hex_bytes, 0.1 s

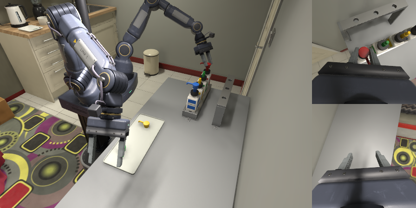R -142 456 322, -9 78 -61, -99 0 14, 72. L 324 516 1066, 35 80 -49, -81 0 -58, 32. Base. Camera 722, 0 62 79, 100 0 0

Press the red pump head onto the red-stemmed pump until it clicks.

800800800800800800596800800800800800800901800800800
